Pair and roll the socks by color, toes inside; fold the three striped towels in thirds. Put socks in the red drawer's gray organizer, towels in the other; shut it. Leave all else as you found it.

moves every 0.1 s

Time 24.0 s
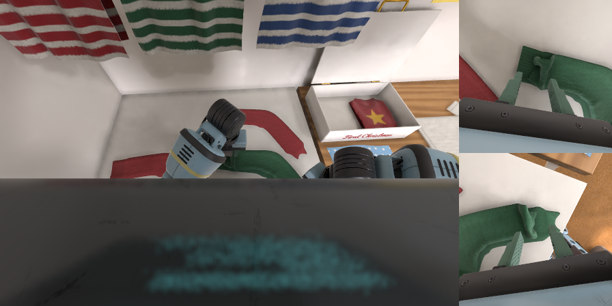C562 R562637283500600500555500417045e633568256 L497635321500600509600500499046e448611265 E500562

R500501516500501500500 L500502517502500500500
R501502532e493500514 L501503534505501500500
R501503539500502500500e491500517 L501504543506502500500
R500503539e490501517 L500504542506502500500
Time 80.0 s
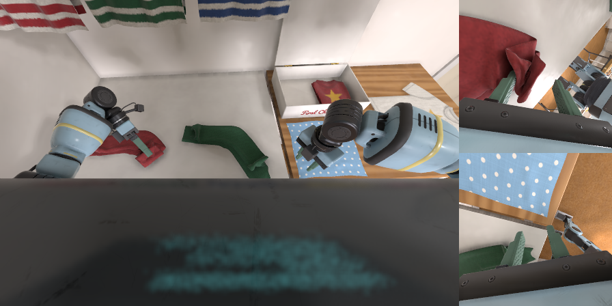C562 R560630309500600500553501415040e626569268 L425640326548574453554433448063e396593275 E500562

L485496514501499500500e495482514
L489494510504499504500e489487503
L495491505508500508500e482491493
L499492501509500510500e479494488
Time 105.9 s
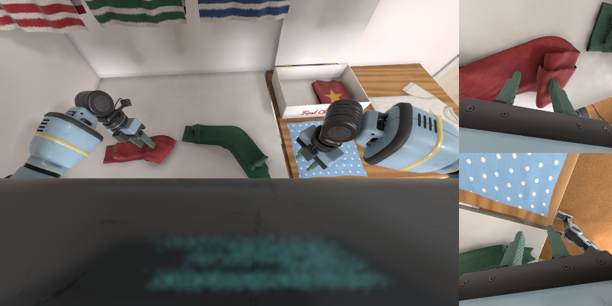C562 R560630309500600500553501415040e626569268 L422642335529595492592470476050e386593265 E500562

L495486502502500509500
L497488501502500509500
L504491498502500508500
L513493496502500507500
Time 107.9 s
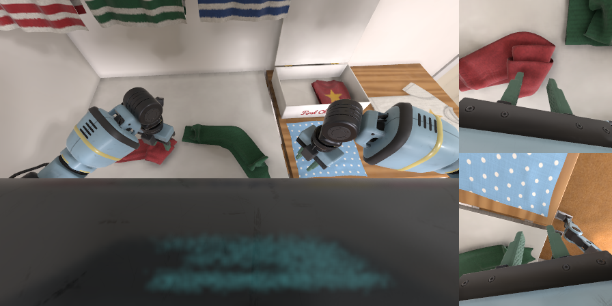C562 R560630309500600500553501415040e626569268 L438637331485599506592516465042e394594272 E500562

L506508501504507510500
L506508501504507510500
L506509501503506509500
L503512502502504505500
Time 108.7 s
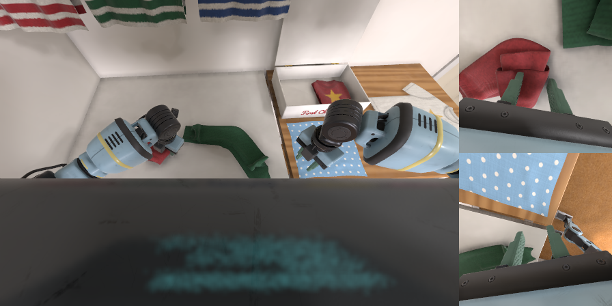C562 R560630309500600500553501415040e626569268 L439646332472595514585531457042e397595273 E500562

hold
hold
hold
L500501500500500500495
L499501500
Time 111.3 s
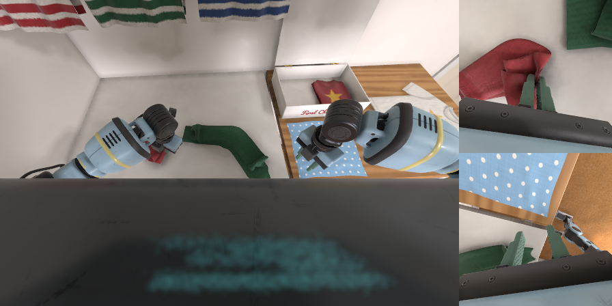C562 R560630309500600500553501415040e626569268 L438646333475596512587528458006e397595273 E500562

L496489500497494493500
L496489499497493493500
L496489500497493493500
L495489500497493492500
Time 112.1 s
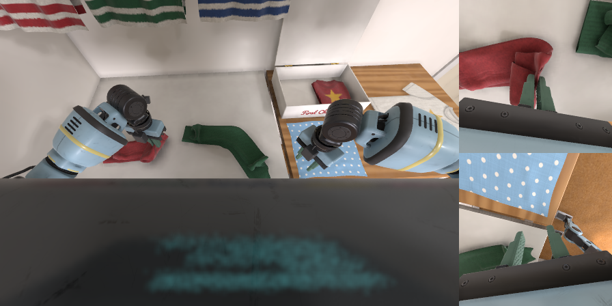C562 R560630309500600501553501415040e626569268 L432638333500600501598500480006e390593269 E500562

L490492501498489487500
L490492501498490489500
L494495501498494493500
hold
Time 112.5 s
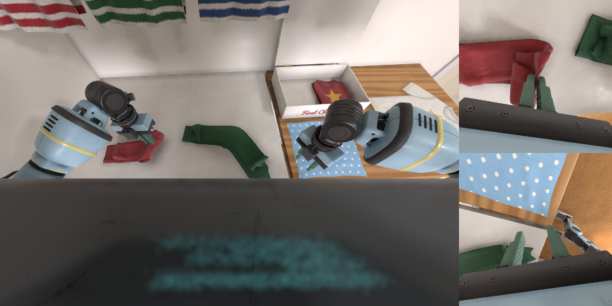C562 R560630309500600501553501415040e626569268 L429635333514599499599486491006e387592266 E500562

hold
hold
hold
hold
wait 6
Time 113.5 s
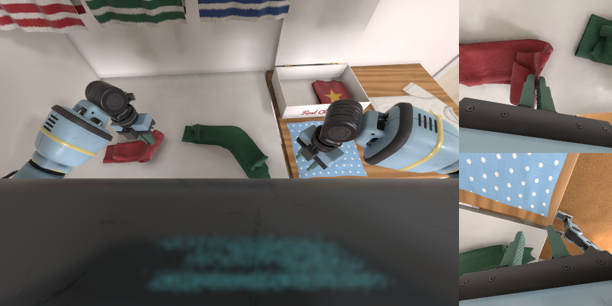C562 R560630309500600500553501415040e626569268 L429635333514599499599486491006e387592266 E500562

L499500499500498493500
L498499499500496485500
L497499500500495482500
L497498500500495483500
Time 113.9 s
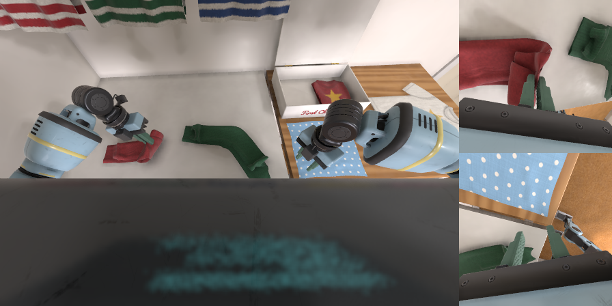C562 R560630309500600501553501415040e626569268 L428634333533594500594467496006e385593262 E500562

L497497500499495483500
L497497500499495483500
L496499500500495484500
L495501500501495485500
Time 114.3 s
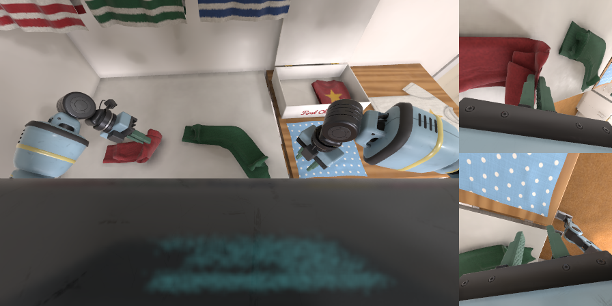C562 R560630309500600500553501415040e626569268 L427634333555584502583445503006e383595257 E500562

L495501500502495486500
L496501500501495486500
L496501500501495486500
L496501500501495487500
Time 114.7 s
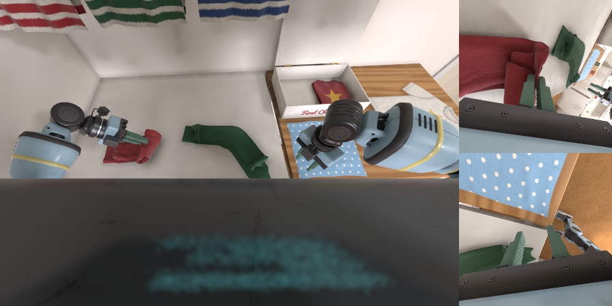C562 R560630309500600500553501415040e626569268 L425634333571570508570429507006e383597252 E500562

L497501500501497492500
hold
hold
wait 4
L499500500
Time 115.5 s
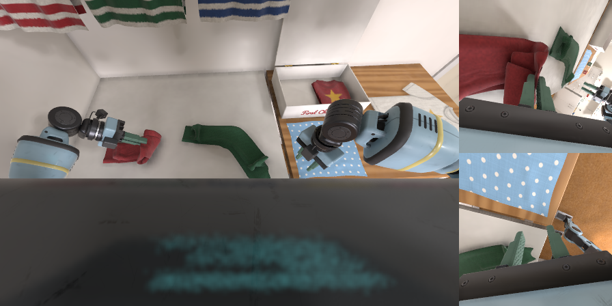C562 R560630309500600500553501415040e626569268 L424634333574567510566426508006e384598251 E500562

L496502499500499500500
L491504499500497500500
L489505499500496500500
L489505499499496500500
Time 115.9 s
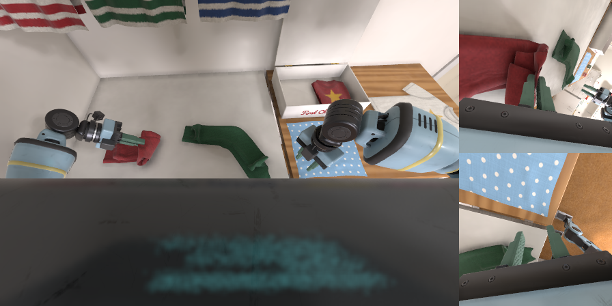C562 R560630309500600500553501415040e626569268 L421635333573567512566426510006e383598249 E500562

L489506500499496500500
L489506500500496500500
L490505500500497501500
L490505499500497502500
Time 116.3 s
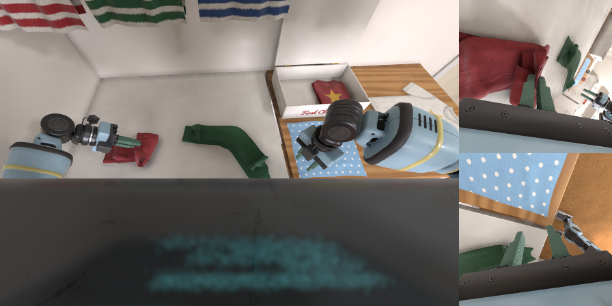C562 R560630309500600500553501415040e626569268 L417638333572568515566426514006e382598248 E500562

L491506499500497502500
L491507499499498502500
L491506500499498502500
L491505500499498502500
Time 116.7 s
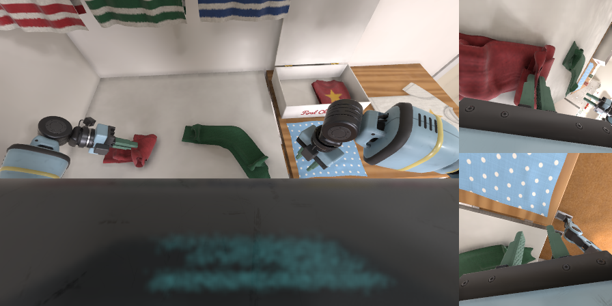C562 R560630309500600500553501415040e626569268 L413640333569570517568429517006e381598247 E500562

L494503499
hold
hold
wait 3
L497501501500499501500
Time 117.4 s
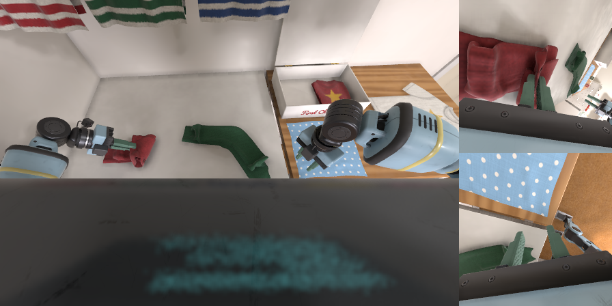C562 R560630309500600500553501415040e626569268 L411641333568571518568429518006e381598246 E500562

L494502501500499502500
L492502501499500502500
L492501501499500502500
L492501501499500503500
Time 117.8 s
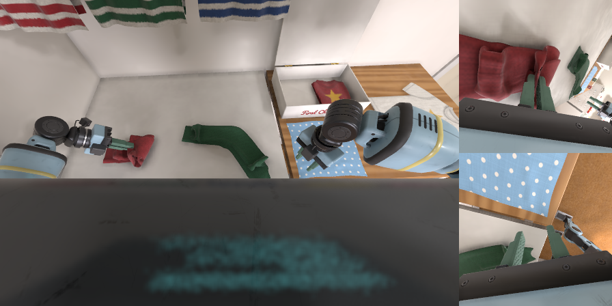C562 R560630309500600501553501415040e626569268 L409641333567572518570431519006e380597247 E500562

L493502501
L496501501500500501500
L499501500
hold
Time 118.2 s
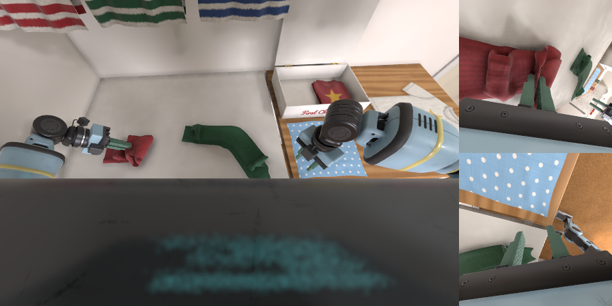C562 R560630309500600500553501415040e626569268 L406642333565574517572433519006e380596247 E500562

L500500500
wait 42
L500501500498500507500
L500501500496501514500
L500500501496502517500
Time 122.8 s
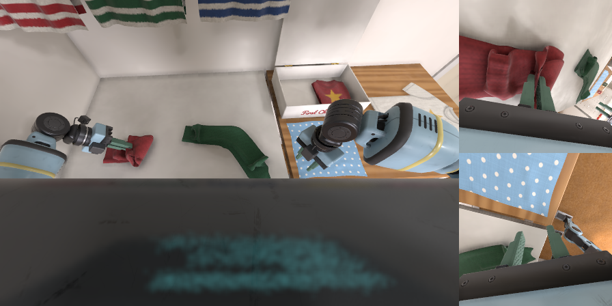C562 R560630309500600500553501415040e626569268 L407642333557581515578441520006e379595248 E500562

L499500501496502517500
L500501500495501516500
L500500500495501515500
L500500500497501510500
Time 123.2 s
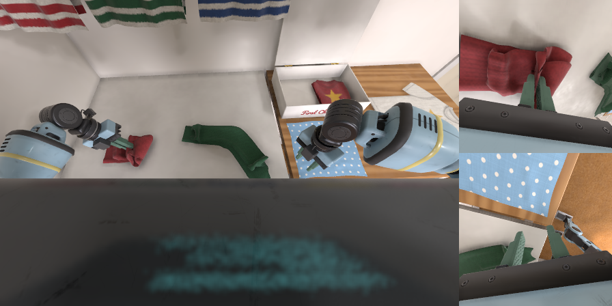C562 R560630309500600500553501415040e626569268 L407643333536593508590463521006e378592252 E500562

hold
hold
hold
L496500499500500500540
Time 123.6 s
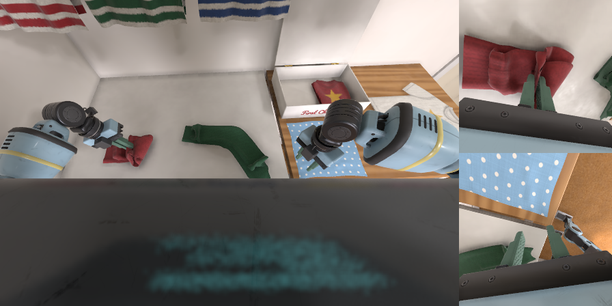C562 R560630309500600500553501415040e626569268 L406643333533594508592466521006e378592253 E500562

L493501499500500500540
L492501498500500500540
L493501498500500500528
L492501498
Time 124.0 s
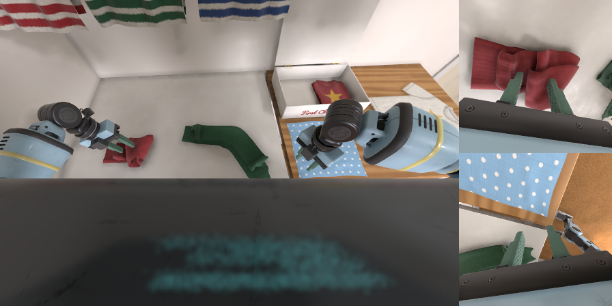C562 R560630309500600500553501415040e626569268 L404643333533594507592466521043e377591252 E500562

L493501498
L495501499
hold
hold
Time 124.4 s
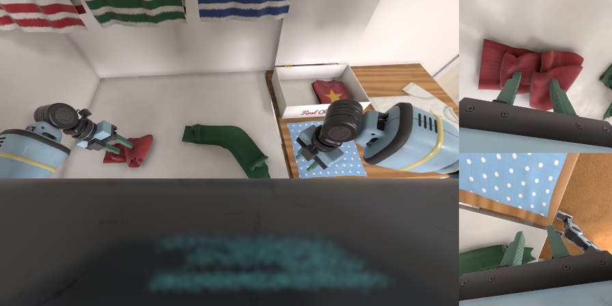C562 R560630309500600500553501415040e626569268 L401643332533594507592466521050e376591251 E500562

hold
L499494500500502504500
L498488500499504508500
L497486499498505509500
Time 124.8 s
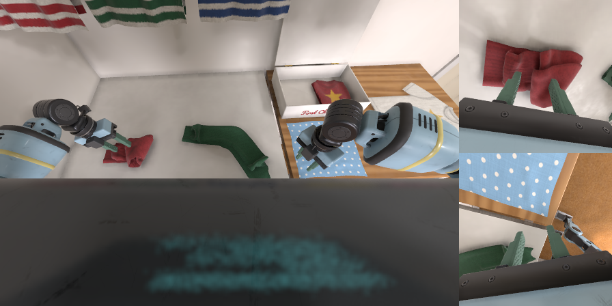C562 R560630309500600501553501415040e626569268 L401640332526596506595473518050e376590253 E500562

L499487499498505509500
L506489499499506508500
L514491499499508507500
L518493499499509507500
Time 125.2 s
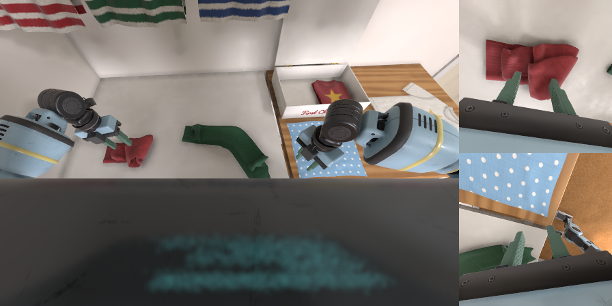C562 R560630309500600500553501415040e626569268 L404636332515599502598485508050e376588256 E500562

L518494499499509507500
L518493500500508507500
L518493499500508507500
L518493499500509507500
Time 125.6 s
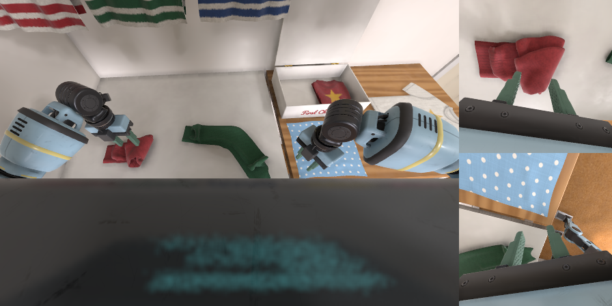C562 R560630309500600500553501415040e626569268 L412633331505600501600496496050e378588260 E500562

L517494499499509506500
L510496500499505504500
hold
L500500500
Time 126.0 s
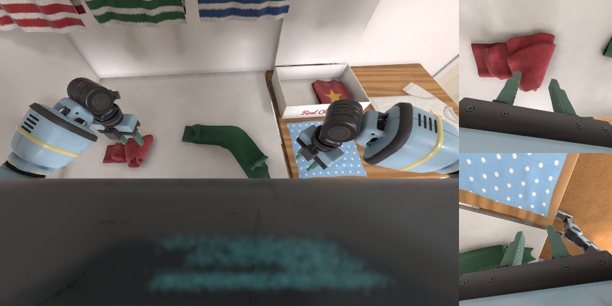C562 R560630309500600500553501415040e626569268 L415631331500600500599500490050e381588264 E500562

hold
L500501500
L502504500501500505500
L504508500501500509500
L506510501501500511500
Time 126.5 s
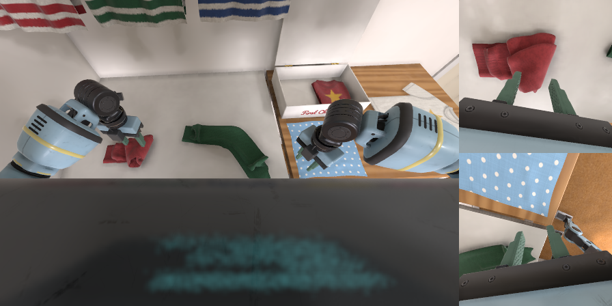C562 R560630309500600501553501415040e626569268 L416633331495600501599505490050e382589265 E500562

L505510501501500512500
L505510501501499512500
L505510501501499512500
L505510500501500512500
